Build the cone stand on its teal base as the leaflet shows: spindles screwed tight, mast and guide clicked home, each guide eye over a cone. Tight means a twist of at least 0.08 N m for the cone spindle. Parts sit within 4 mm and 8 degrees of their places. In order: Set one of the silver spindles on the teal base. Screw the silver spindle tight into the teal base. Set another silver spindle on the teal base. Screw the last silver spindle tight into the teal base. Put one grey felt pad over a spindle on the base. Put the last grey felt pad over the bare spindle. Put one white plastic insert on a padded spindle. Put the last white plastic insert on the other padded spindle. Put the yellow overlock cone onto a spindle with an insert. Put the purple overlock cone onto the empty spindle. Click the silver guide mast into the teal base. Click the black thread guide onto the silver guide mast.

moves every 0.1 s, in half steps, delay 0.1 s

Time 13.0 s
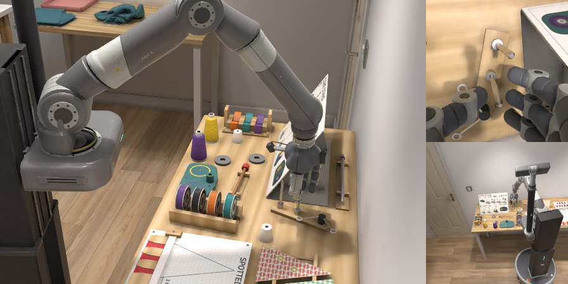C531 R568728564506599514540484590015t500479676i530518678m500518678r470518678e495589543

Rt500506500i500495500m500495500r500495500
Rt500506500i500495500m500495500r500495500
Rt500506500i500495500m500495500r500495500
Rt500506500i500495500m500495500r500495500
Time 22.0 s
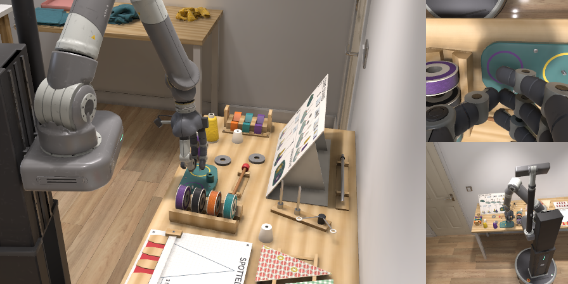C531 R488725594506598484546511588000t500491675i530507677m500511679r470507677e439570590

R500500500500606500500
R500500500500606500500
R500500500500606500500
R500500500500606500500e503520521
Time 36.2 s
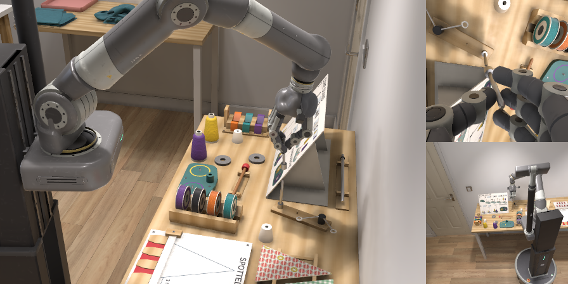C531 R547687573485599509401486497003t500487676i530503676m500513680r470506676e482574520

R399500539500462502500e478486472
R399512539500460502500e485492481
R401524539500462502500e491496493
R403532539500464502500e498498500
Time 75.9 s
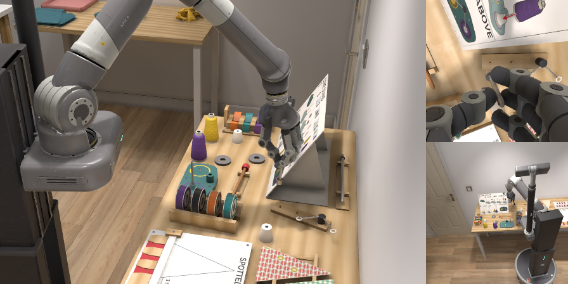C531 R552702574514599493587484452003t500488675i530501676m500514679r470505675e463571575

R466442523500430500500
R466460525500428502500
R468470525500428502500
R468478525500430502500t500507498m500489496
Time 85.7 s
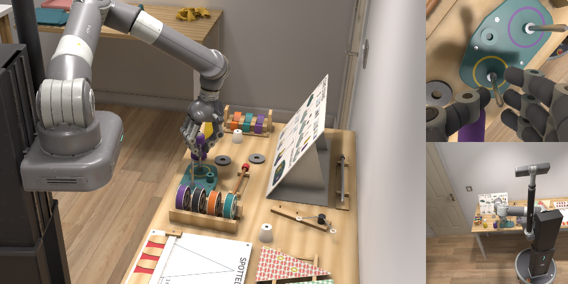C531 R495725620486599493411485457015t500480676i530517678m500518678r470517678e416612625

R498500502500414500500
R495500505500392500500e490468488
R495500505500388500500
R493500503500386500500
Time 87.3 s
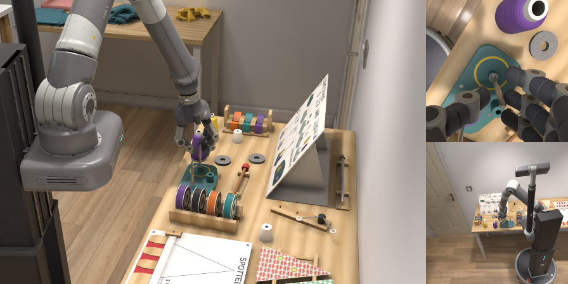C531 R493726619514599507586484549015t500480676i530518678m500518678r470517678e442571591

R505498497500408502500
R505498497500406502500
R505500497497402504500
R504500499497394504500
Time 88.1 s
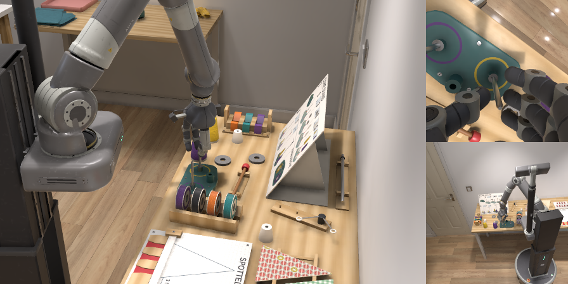C531 R494725619494599509439489579015t500480676i530518678m500518678r470517678e467572571

R504500501496388497500
R502500502497386495500
R499500504499388496500e519512497
R499500504501388496500t500501500m500499500
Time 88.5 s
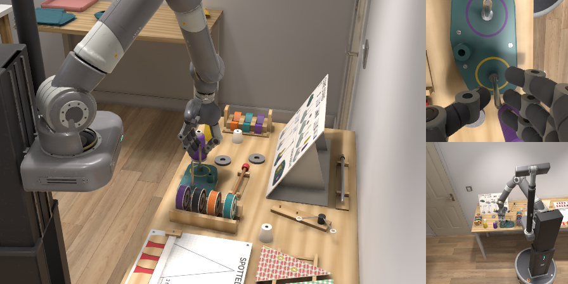C531 R494725620493600501401492515015t500480676i530518678m500518678r470517678e473575569

R497502504500388498500t500505500i500495500m500494500r500496500
R500500502500388498500
R500500502500418498500t500505500m500494500r500496500
R498500500500464500500t500505500i500495500m500494500r500495500
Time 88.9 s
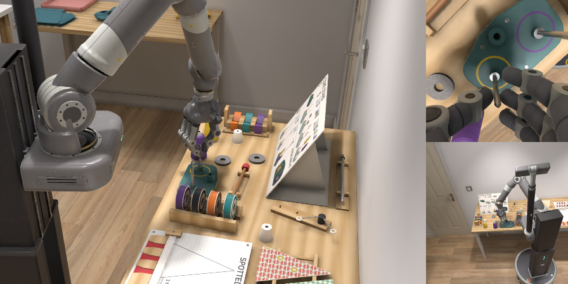C531 R494725620495600496421494439006t500484676i530513678m500513679r470513678e478577566

Rt500501500i500495500m500499499
R500500500i500495500m500500499r500495500
Rt500502499i500499500m500497499r500499500
Rt500507497i500499499m500494498r500499499
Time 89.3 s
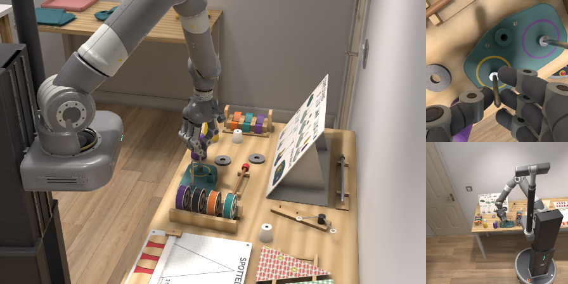C531 R494725620495600496422494438005t500485676i530509678m500513679r470509678e478577566

Rt500511495i500497498m500491497r500497498
R500500498500530500500t500514494i500495498m500490497r500495498
R500500498500578500500i500496498m500490496e480490513
R499498496500606500500m500489496
R499498496500614500500
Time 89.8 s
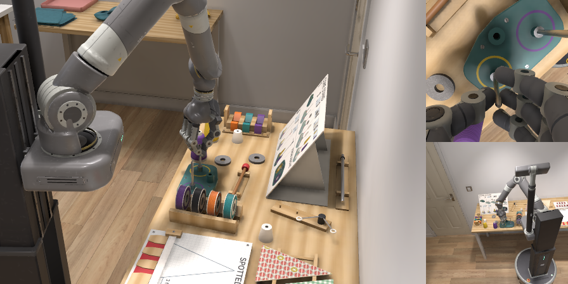C531 R494725620494600499402494483003t500487675i530504675m500513679r470505676e475576568

R497500495500614500500
R497500495500614500500
R495498495500614500500
R495498495500616500500e459486530
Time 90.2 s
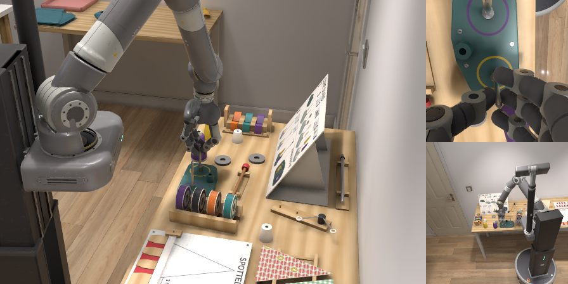C531 R494725620496600504423494564003t500487675i530504675m500513679r470504676e469573572

R495500495498614502500
R494500497498614502500
R494500497500614500500
R492500499500614498500
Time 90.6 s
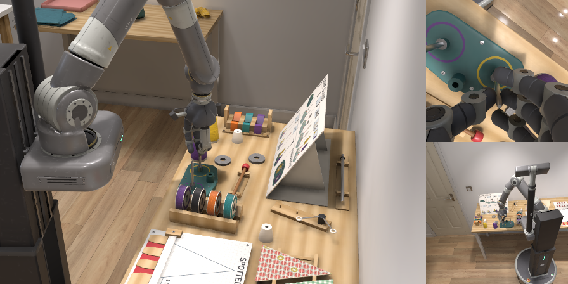C531 R494726619500600506500494600003t500488675i530504675m500514679r470504676e460571579

R492500499500614500500t500510496m500487495
R494500501500614500500e442504547
R496500501498614500500
R496500501498616500500
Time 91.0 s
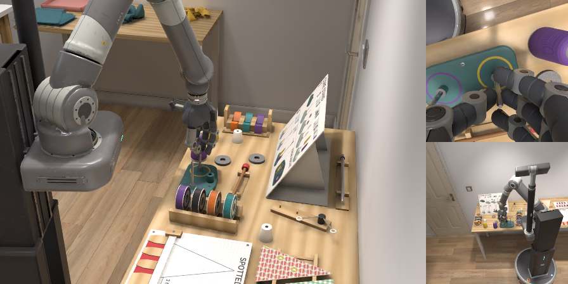C531 R494726619504600505569494572003t500488675i530504675m500514679r470504676e448572589

R496500501500614500500
R498500502500614500500i500499500m500485495
R498500502500614500500
R498500502498612500500
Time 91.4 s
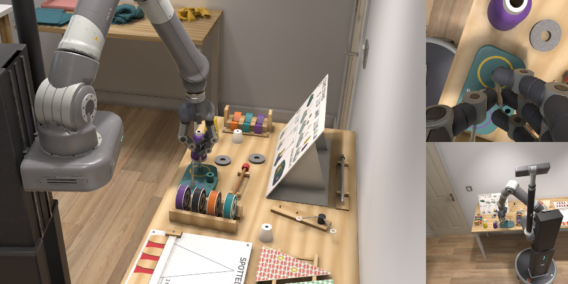C531 R493726620506600500600494492003t500488675i530504675m500514679r470504676e436576599

R500500502498612500500e443538552
R500500502500614500500
R500500500500614500500
R502500500500614500500
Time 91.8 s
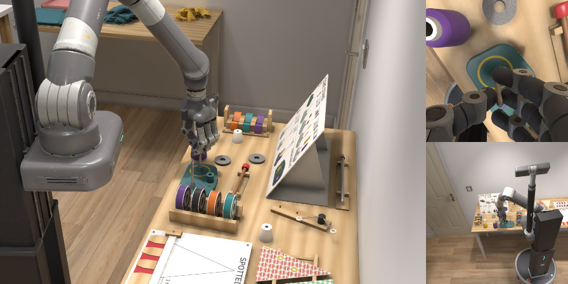C531 R493725620503600495558494419003t500488675i530503675m500514680r470504676e426584609

R502500500500614500500e463548539
R502500498500612500500
R503500496500612500500
R501500496500612500500
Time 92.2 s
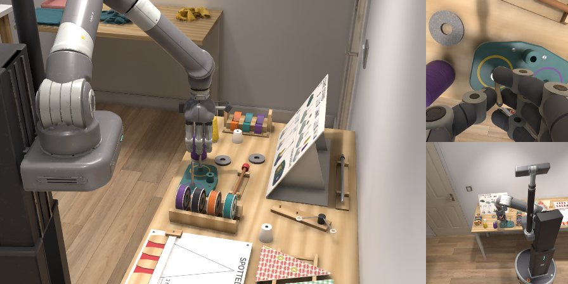C531 R494725620498600494475494403002t500488675i530503675m500514680r470504676e419594616

R501500496500612500500
R501500496500612500500m500486494r500499500
R501500496500584500500t500505498m500493498e483538518
R499500496500536500500t500499500m500501500r500501500
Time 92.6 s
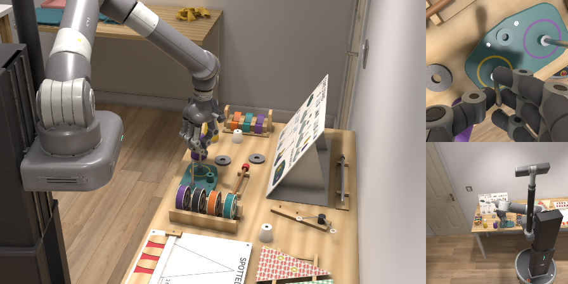C531 R494725620495600497411494454003t500487676i530503675m500513680r470504676e414604621

Rt500498500i500502500m500502500r500502500
Rt500498500i500504500m500503500r500504500
Rt500497499i500505500m500504499r500505500
Rt500495499i500509501m500505499r500509501
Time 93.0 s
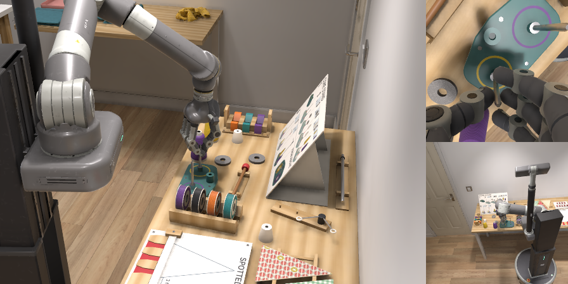C531 R494725620495600498408494461008t500484676i530505675m500515680r470506676e414604621

Rt500494500i500509502m500503499r500509502
Rt500496500i500508502m500501499r500507502
Rt500499501i500505502r500505502
R500500500t500501500i500503501r500503501
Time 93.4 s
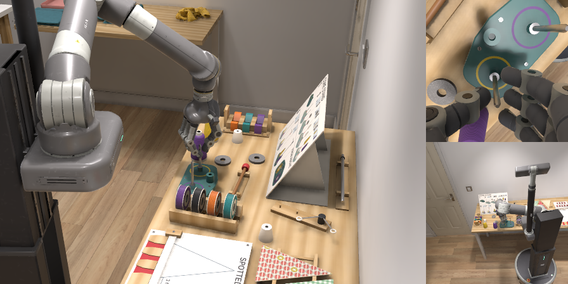C531 R494726620495600498408494461016t500479676i530516677m500518678r470516678e414604621

Rt500501500i500502501m500499500
hold
R500500500500470500500
R500500502500424500500
R498500502500396500500
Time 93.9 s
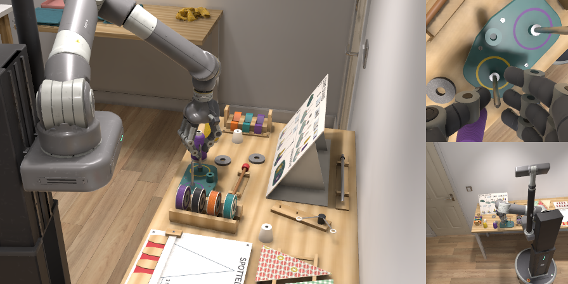C531 R494726620495600496422494437014t500480676i530517678m500517678r470517678e416601620

R498498502500388500500
R498498500500386500500
R496500499500386500500
R496500499500388500500e523460471
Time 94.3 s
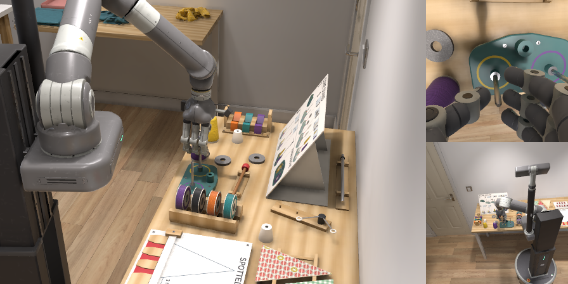C531 R494726620500600494499494400014t500480676i530517678m500517678r470517678e421590613

R496498499500388500500
R496500499500388500500
R498500498500388500500
R499500496500388500500
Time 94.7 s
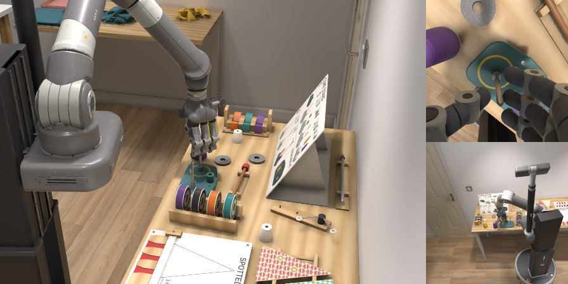C531 R493726620504600496575494434014t500480676i530517678m500517678r470517678e429581605

R500498498500388500500
R500498498500388500500
R499500496500388500500
R501500496500386502500
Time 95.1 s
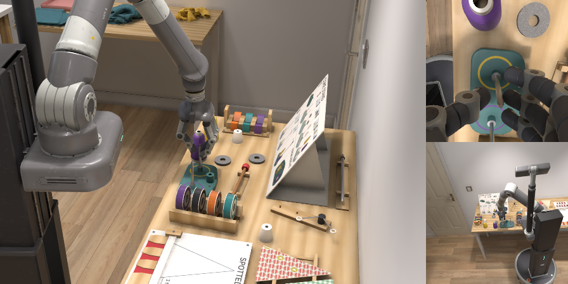C531 R493726620506600501599493515014t500480676i530517678m500517678r470517678e440574595

R501498496500386502500e554484456
R503498496502388500500
R500500498500388500500
R502500498500388500500
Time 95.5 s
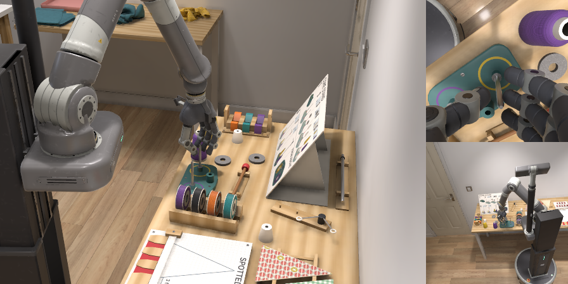C531 R493726619504600505560494580015t500480676i530517678m500518678r470517678e452571585

R502500498500388502500
R504500499500388502500
R504500499500388502500e543506468
R502500500500388500500
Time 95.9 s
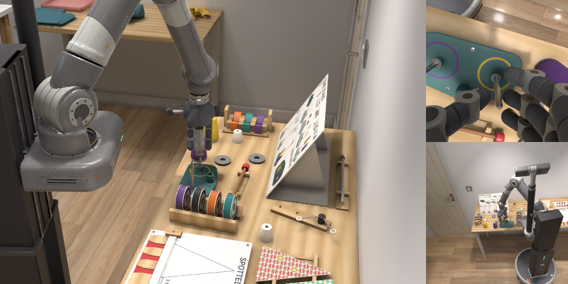C531 R494726619499600506478494597014t500480676i530517678m500518678r470517678e463572577

R502500502500388500500
R502500502500388500500
R502500502502388500500
R500500502500388502500e531514481
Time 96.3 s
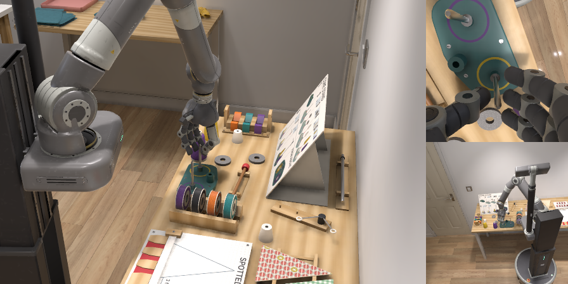C531 R494726619495600503411494546014t500480676i530517678m500518678r470517678e471574571

R500500502500388500500i500499500m500499500r500499500
R499500504500386500500t500505500i500495500m500495500r500495500
R500500502500388500500
R500500500500418500500t500505500i500495500m500495500r500495500
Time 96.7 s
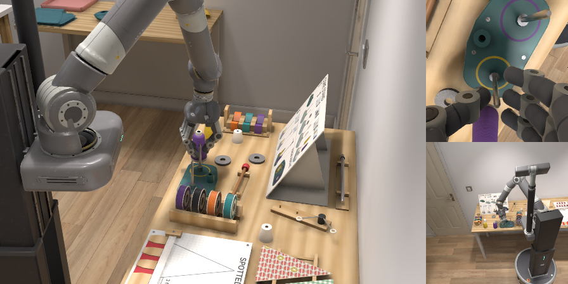C531 R494725620495600498408494461010t500482676i530515678m500515678r470515678e477577567

R498500500500464500500t500505500i500495500m500494500r500494500
Rt500501500i500495500m500499500r500495500
R500500500i500499500m500498499r500499500
Rt500506498i500499499m500496498r500499499
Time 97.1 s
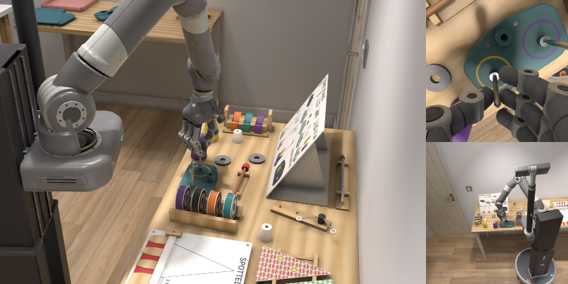C531 R494726620495600496422494438005t500485676i530509678m500513679r470509678e478577566

Rt500511495i500497498m500493497r500497498
Rt500514494i500495497m500492497r500495497
R500500500500530500500m500491496e491494509
R498500498500578500500i500497499m500490496r500497499
R499498496500606500500m500489496
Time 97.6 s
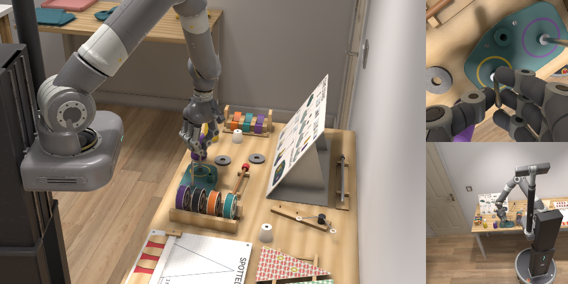C531 R494726620495600497412494453003t500487675i530505675m500513679r470505676e476577568

R499498496500614500500
R497500495500614500500r500499500
R497498495500614500500i500499500e466486521
R495498495500614500500
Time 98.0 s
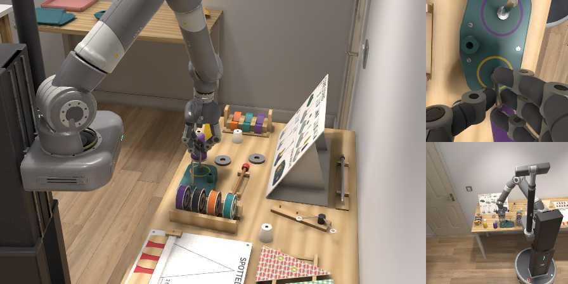C531 R494726620495600502407494536003t500487675i530504675m500513679r470504676e470574571

R495500495500614500500
R494500497500614500500
R494498497500614502500e454490535
R494498499500614502500
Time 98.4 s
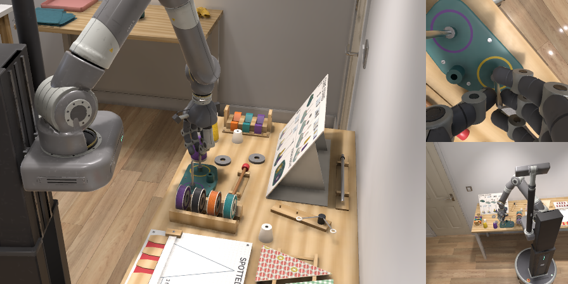C531 R494726619498600506468494595003t500488675i530503675m500514679r470504676e462571578

R494500499500614500500
R494500499498614500500m500487496
R494500501498614500500
R496500501498614500500
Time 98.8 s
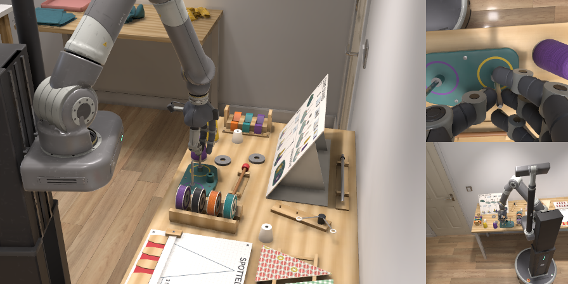C531 R493726619503600505561494579003t500488675i530503675m500514679r470504676e451571586

R496500501500614500500
R496500501500614500500t500510496m500486494r500499500
R498500502498614500500
R498500502498614500500e437528555
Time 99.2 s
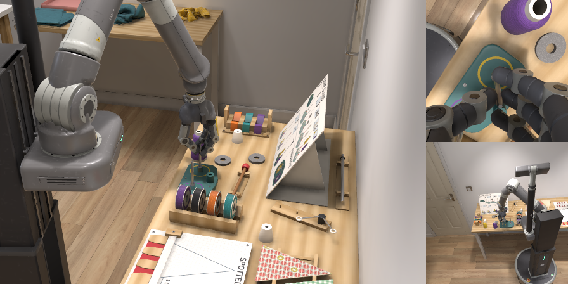C531 R493726620505600501599494514003t500489675i530503675m500514679r470503676e439575596

R498500502500612500500
R500500502500612500500
R500500500498614500500
R500500500498614500500
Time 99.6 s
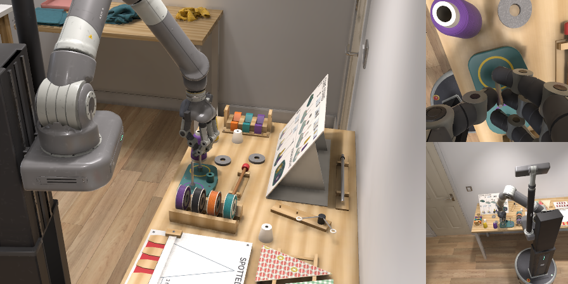C531 R493726620504600496574495434003t500489675i530503675m500514679r470503675e428582607

R502500498500612500500e457546540
R502500498500612500500
R500500498500612500500
R501500496500614500500
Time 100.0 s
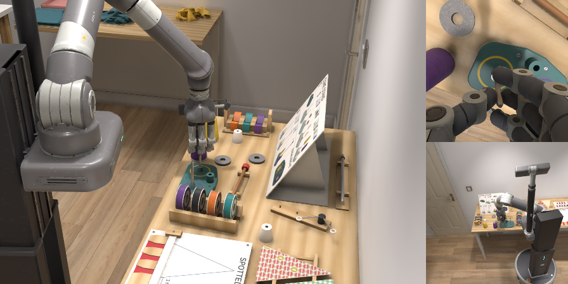C531 R494726621499600494486494401003t500489675i530503675m500514679r470503675e420592615

R501500496500614500500
R499500496500614500500
R499500494500612502500t500509496i500499500
R499500494500582502500t500505498m500493498
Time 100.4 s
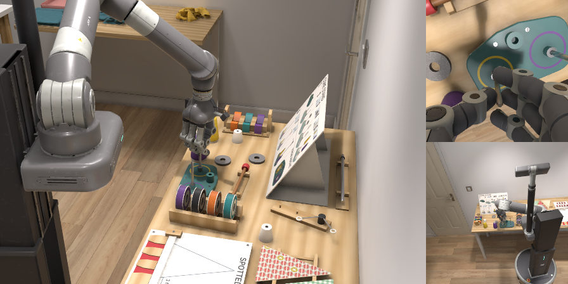C531 R494726621496600497421495439002t500488675i530503675m500514679r470503675e415602620

R499500496500536500500t500501500i500501500m500501500
Rt500499500i500502500m500502500r500502500
Rt500498500i500504500m500504500r500504500
Rt500497499i500505500m500505500r500505500
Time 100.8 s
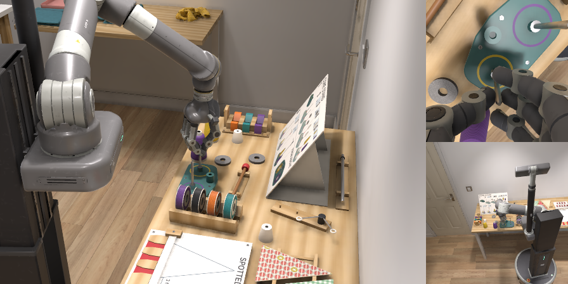C531 R494726620495600498408495462007t500486676i530504675m500515679r470504675e414604621

Rt500491499i500512501m500508499r500512501
Rt500485499i500517502m500509499r500517502
Rt500488500i500515502m500506499r500515502
Rt500494501m500503500r500510502
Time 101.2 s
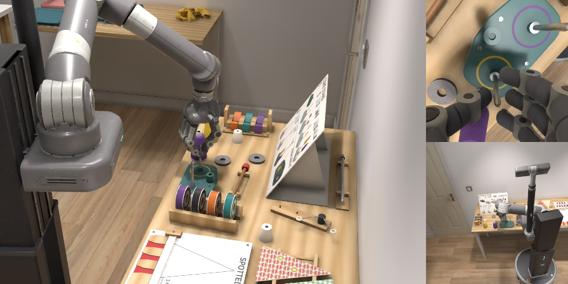C531 R494726620495600498408494461024t500476675i530517677m500523678r470517677e414604621

Rr500505501
Ri500502500
Rt500501500i500501501
R500502500500472500500
